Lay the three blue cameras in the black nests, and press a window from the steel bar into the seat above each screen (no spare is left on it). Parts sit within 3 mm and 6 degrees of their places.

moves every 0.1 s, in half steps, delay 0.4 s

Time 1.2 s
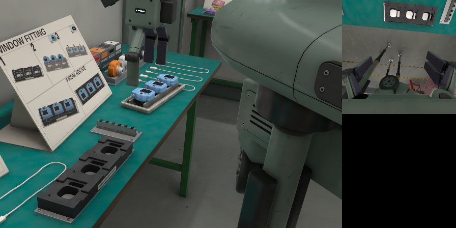C526 R493563416499600499526501597120e560541462

hold
B502497500
B508490500
B516480500
B522472500
B526468500
B527467500
B524469500
B518476500
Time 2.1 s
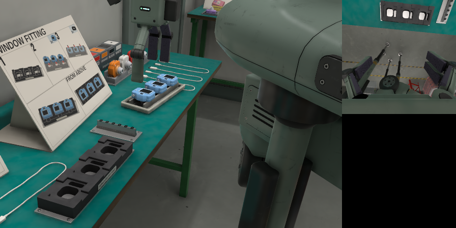C526 R496563422499600500526501597120e562541467

B512485500
hold
hold
hold
hold
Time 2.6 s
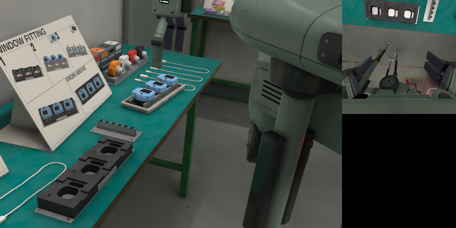C526 R503563442499600499526501597120e570541487

hold
hold
R500500502500500500460
R497508516500500502460
R493516536502502504460
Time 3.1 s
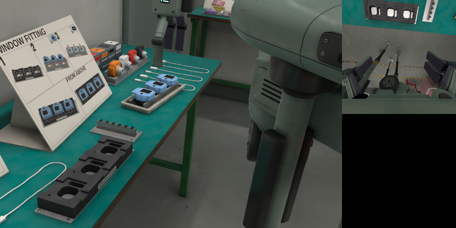C526 R503563442499600499526501597120e570541488

R491530561503504508460
R488540581505504510464
R485542591505504510500e543544515
R482544595505506512500e554532504
R484544595505506512500e550532502
R484544597507506513500e551522494
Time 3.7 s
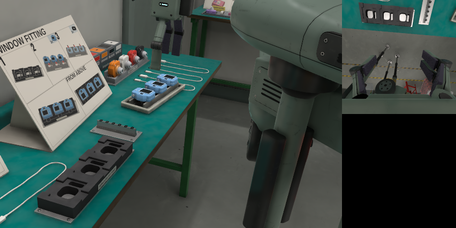C526 R501567450495600501527501596101e573546491

R482542597507506513500e544524496
R484540597507506513500e532536505
R484540597507504513500
R482540599507506513500
R482538599505506514500
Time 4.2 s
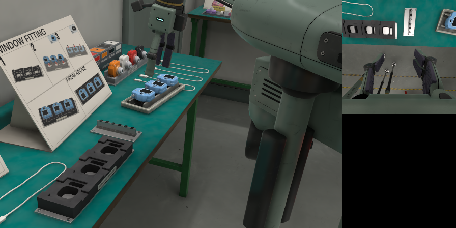C526 R497579475485599505531500595073e585556493

R482536599505506514500
R484536601507506513500
R482534601507506513500
R482532601507506513500
R484532599507506513500
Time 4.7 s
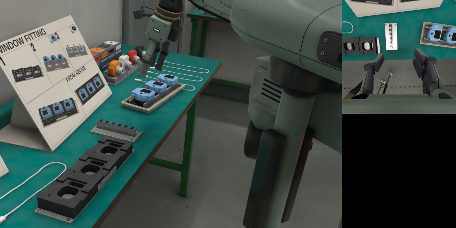C526 R492590501474596510536500593073e590567495

R484532601507506513500
R482532597507504513500
R486540577505504510500
R490548555505504508500
R494542530
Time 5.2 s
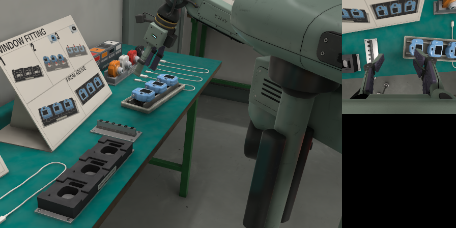C526 R488599529465592516541500591073e590577498

R497530512
R500516502
R500504500
hold
hold
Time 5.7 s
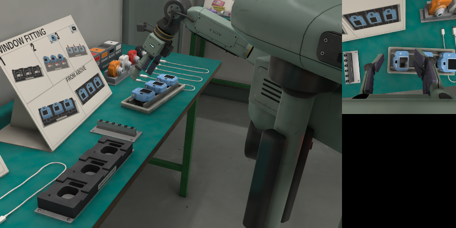C526 R485610547458589520543500590073e588586499

hold
R504508500
R508518501
R512532501
R512540501
R508542501e508532497
R504536500
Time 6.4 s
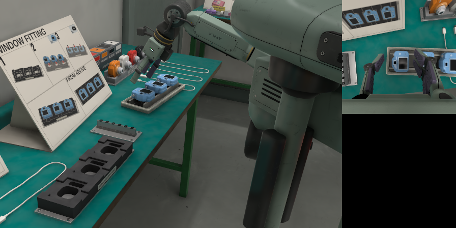C526 R485613547458588521544500590073e589587499

R502528500
R500518500
hold
hold
R500500500500500500460
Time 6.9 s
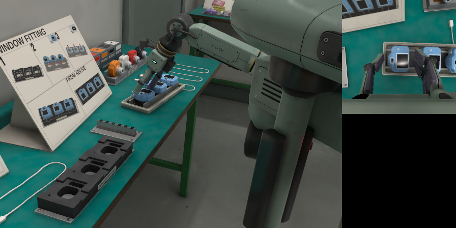C526 R487622547458588520544500590073e592594498

R500500500500500500460
R500500500500500500460
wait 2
R500500500500500500460
R500500500500500500460
R500500500500500500460
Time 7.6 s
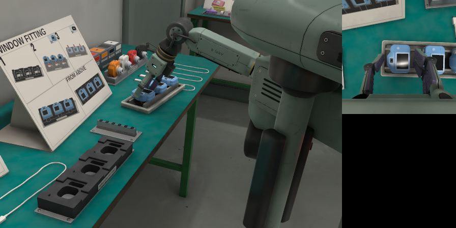C526 R487625547458588521544500590073e592595498

R500500500500500500490
R500500500500500500490
R500500500500500500490
hold
hold
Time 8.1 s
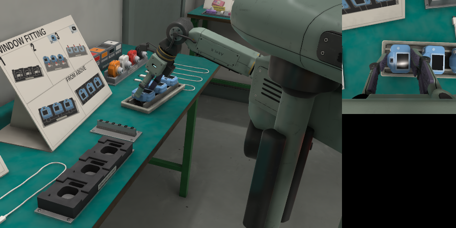C526 R487625547458588521544500590057e592595498

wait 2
R500482500
R498460496500502500500
R494436477500508500500
R489424457500514500500
R482442428500522500500
R475474408500530500500
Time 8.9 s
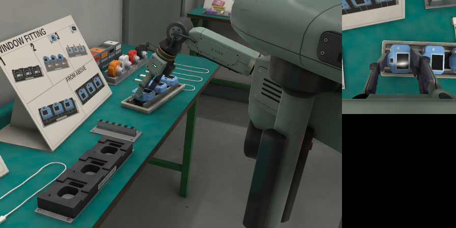C526 R487624547458588521544500590056e592595498

R472494397500534500500
R470500393498534500500
R470500393498534500500
R472500393500534500500
R472500395500534500500
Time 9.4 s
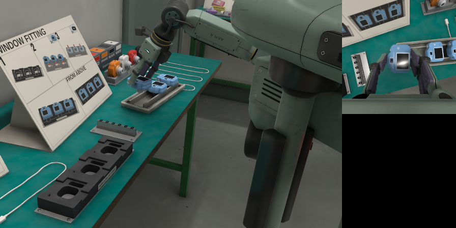C526 R484609533462588528558500581056e591583498

R470500393498534500500e417462509
R472500395498532500500
R471500391498534500500
R471500391500536500500
R471500391500534500500
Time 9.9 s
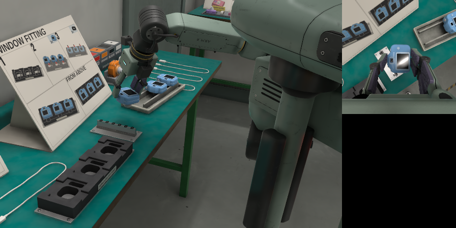C526 R476609503473588539581500558056e579572500

R473498391498534500500
R472498393498534500500
R470500393500534500500
R472500393500534500500
R472500393498534502500
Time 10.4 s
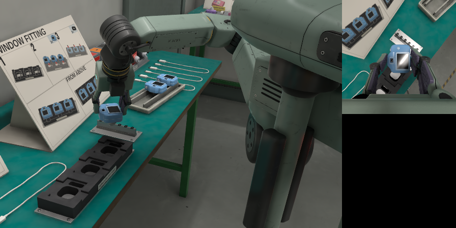C526 R469610477485588545595500532056e550561498

R473500391498534502500
R472500395498534500500e405496428
R472502395500534500500e412502425
R477514410500528502500
R482526428500522502500
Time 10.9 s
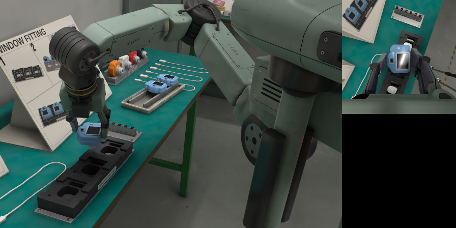C526 R461609444502588547600500497056e518552484

R489532459498512502500e472500468
R495530486498504500500e495486484
R500516498e502486494
R500504500e504494500
hold
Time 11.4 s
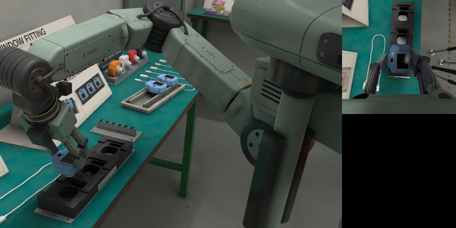C526 R454612419515588545595500469056e496553465

hold
hold
hold
hold
R502508500
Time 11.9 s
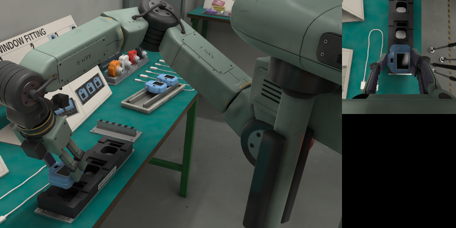C526 R454617417516588544595500467056e496551463

R502518500
R502524500
R502524498500502502500
R500522500
R500520500
R500516500
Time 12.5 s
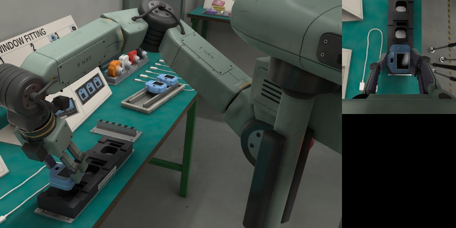C526 R454618417516588544595499468056e495552463

R500512500
R500508500
hold
hold
R500500500500500500512
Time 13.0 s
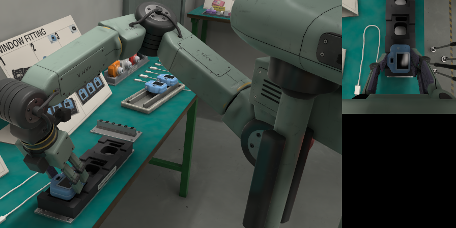C526 R454624417515588544594500467056e494554463

hold
hold
hold
hold
hold
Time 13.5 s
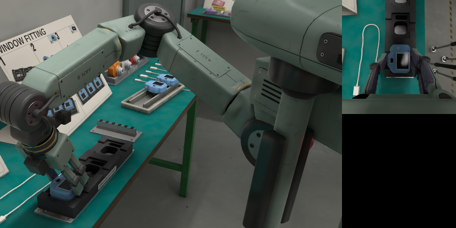C526 R454625417516588544594500467058e494555464

R500496500
R500482500
R502468506500498500500
R510454529500492500500
R517450558500484500504
R524466582500478500500
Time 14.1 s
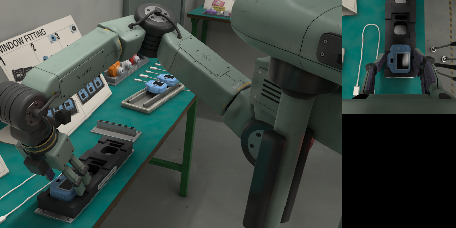C526 R454625417516588544594500467069e494554463

R527490594500476498500e575498568
R528500599500474498500e581506569
R530500603502472500500e591508565
R530498603502472500500
R528498599500474498500
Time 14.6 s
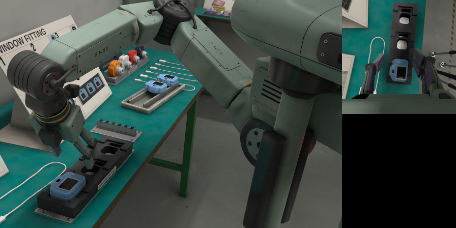C526 R458615428510589545597500477073e506548472

R528500601500474498500
R530500601502474500500
R530498603502472500500
R528498599500472500500
R530500601500474500500
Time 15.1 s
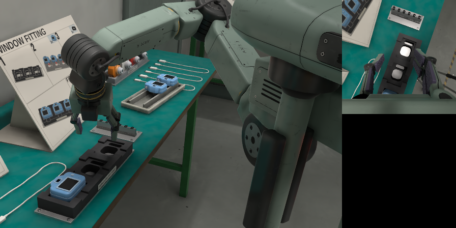C526 R465614456499589546600500503073e531551489

R528498599500474500500
R528498601502472500500
R528500599502474500500
R530500599500474500500
R530498601500472500500
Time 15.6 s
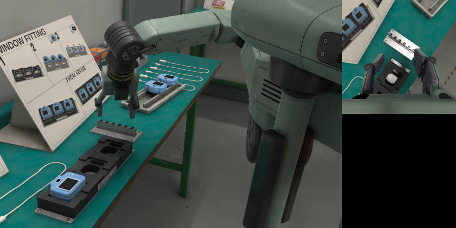C526 R473614483486589544596500528073e561558498

R528498597502472500500
R528500599502474500500
R530500599500474500500
R530498601500472500500
R530498601502472500500
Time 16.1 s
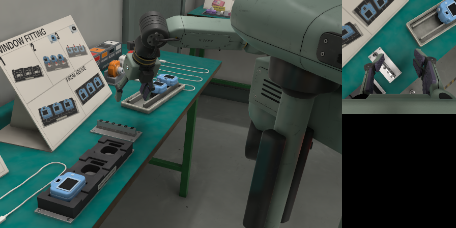C526 R481613511475589539585501552073e585568497

R528500599502472500500
R528498599502474500500
R528498599502474500500
R525502588502474500500
R520506574500478500500
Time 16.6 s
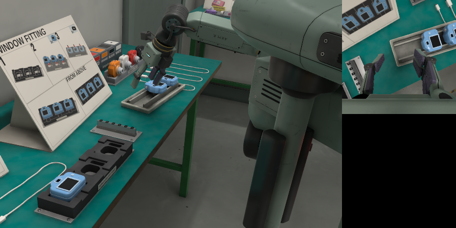C526 R489613538466588532569500572073e595577495

R514514547502488500500
R506520521502496500500
R500514504
hold
R500500500
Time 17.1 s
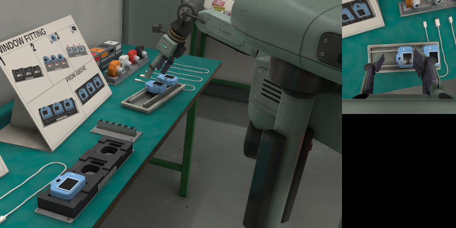C526 R497614563459588523550501587073e592582498

hold
hold
hold
R500510500
R500522500
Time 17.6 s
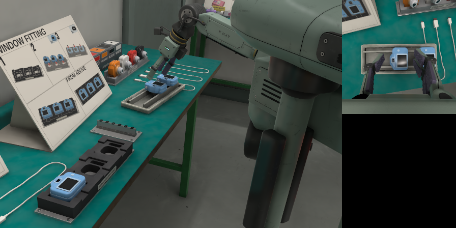C526 R497616566458588523548500588073e591584498

R500534500
R500536500
R500530500
R500520500
R500510500e498514502
Re500512500
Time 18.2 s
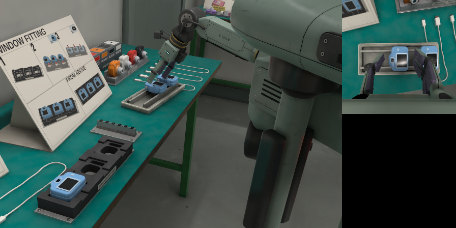C526 R497621566459588523548500588073e592586498

hold
R500500500500500500460
R500500500500500500460
R500500500500500500460
R500500500500500500460
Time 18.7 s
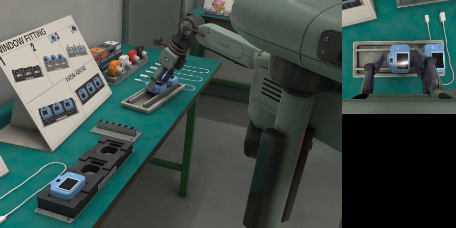C526 R497625566458588523548500588073e592590498

R500500500500500500460
R500500500500500500490
R500500500500500500490
R500500500500500500490
hold
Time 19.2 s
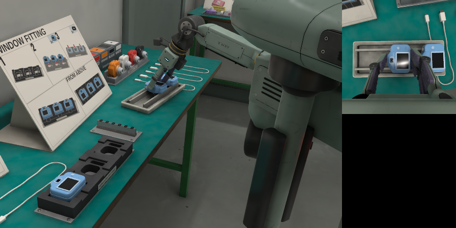C526 R497625566458588523548500588057e592590498

hold
R500482500
R500460496
R496436480500506500500
R487424459500514500500
R479442432500522498500
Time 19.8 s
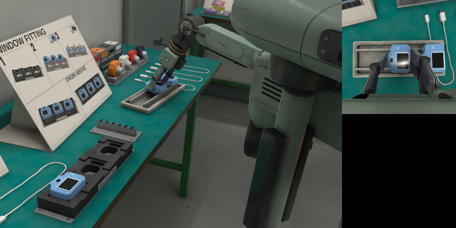C526 R497625566458588523548500588057e592590498

R475474410500528498500
R472492397500532500500
R472498397498532502500
R470500397498534500500
R470502395498534500500
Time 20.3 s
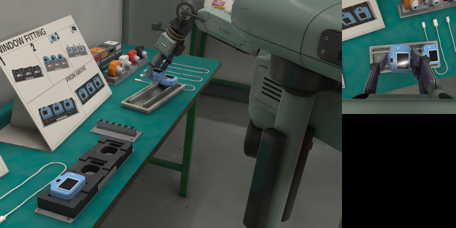C526 R495610558461588527557500582057e593580497

R470502397498532500500
R468500395500532500500
R468500395500534500500
R470500395498534500500
R470500395498532500500
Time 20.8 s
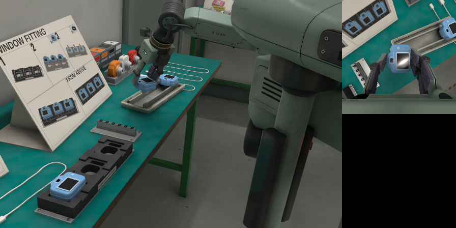C526 R487609529471588538580500561057e593571495

R470500395500532500500
R470500393500534500500
R470498395498534500500
R470498397498534500500
R470500395500534500500
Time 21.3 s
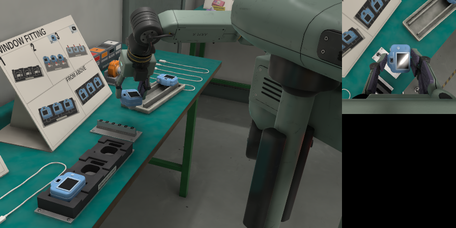C526 R479610501484588545594500533057e576559497

R470500395500534502500
R470500395498534502500
R470500395498532500500
R470502397500532500500
R475514412500528502500
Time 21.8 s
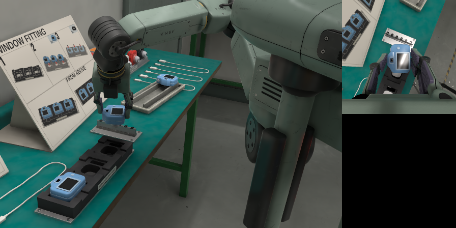C526 R472610474498588548600500505057e546548492

R481526432498522502500
R489532461498512500500
R495530486498504500500e480520496
R500518498e496516506
hold
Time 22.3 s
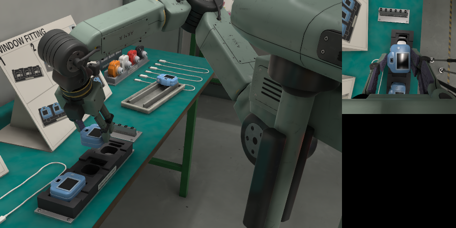C526 R464611444513588546596500472057e518543479

hold
hold
hold
R500508500
R498516500
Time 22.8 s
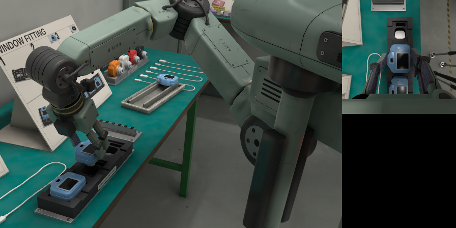C526 R462617439516588544594500466057e513547477

R498524500
R500526500
R500524500
R500518498
R500516498
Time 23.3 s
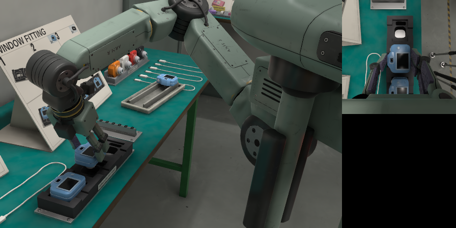C526 R462619439516588544594500466057e512548477

R500512500
R500506500
R500502500
hold
hold
